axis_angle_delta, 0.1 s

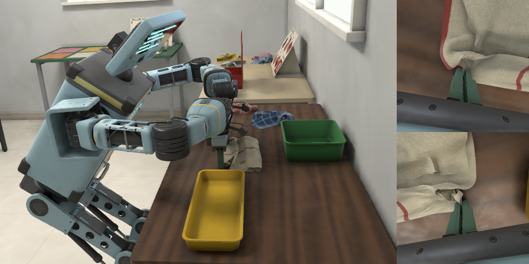R 497 -99 13, 0 1 -100, 1 -100 -1, 2. L 500 110 14, 1 1 -100, 0 -100 -1, 4. Base. Camera 609 -1431 645, -13 93 -35, 99 11 -6

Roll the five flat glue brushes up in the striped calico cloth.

right position: 0.0 -0.1 -0.1; rotation: -0.46 0.32 0.83 0.3; gripper: 0.3
left position: 0.0 0.0 -0.2; rotation: 0.11 0.52 -0.85 0.6; gripper: 0.3
base: 0.0 0.0 0.0
